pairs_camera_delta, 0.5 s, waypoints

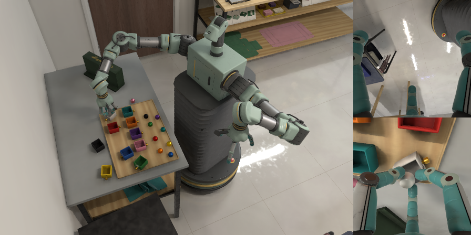R -397 -34 1810, 3 58 81, -100 -3 5, 24, tips 0 -22 147, 13 7 144, -20 13 146. L 254 125 1378, -1 62 79, -62 -62 48, 142, tips 0 82 147, 71 -41 147, -71 -41 147. Base. Camera 1467, 1 -62 -79

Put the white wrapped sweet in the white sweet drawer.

R: position x=-2 y=+3 z=+2 rotation rx=-0.3 ry=-0.6 rz=+0.0 grip=-15 thumb thumb_x=+0 thumb_y=+6 thumb_z=-2 index index_x=+1 index_y=+0 index_z=+0 middle middle_x=+5 middle_y=-7 middle_z=-3 | L: position x=+0 y=-1 z=+0 | base forward=+0 left=+0 turn_left=+0.0
